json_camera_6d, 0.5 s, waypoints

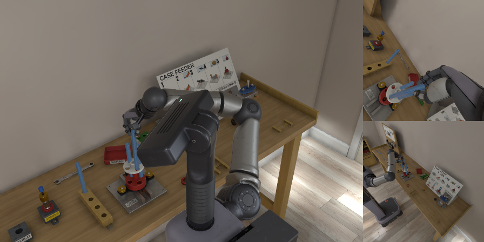R -160 40 1255, 0 79 62, -75 -41 52, 9, tips 12 27 104, 20 49 105, 5 47 105, -9 35 48. Base. Camera 1079, -3 -80 -60
{"arm": {"position": [-0.160, 0.040, 1.255], "rotation": [-0.657, 0.467, -0.592, -0.754, -0.406, 0.516], "gripper": 0.009, "thumb": [0.012, 0.027, 0.104], "index": [0.020, 0.049, 0.105], "middle": [0.005, 0.047, 0.105], "ring": [-0.009, 0.035, 0.048]}, "base": [0.000, 0.000, 0.000]}

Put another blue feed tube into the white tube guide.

{"arm": {"position": [-0.159, 0.046, 1.264], "rotation": [-0.657, 0.467, -0.592, -0.754, -0.406, 0.517], "gripper": 0.000, "thumb": [0.013, 0.034, 0.102], "index": [0.020, 0.047, 0.105], "middle": [0.005, 0.043, 0.104], "ring": [-0.009, 0.035, 0.049]}, "base": [0.000, 0.001, 0.000]}
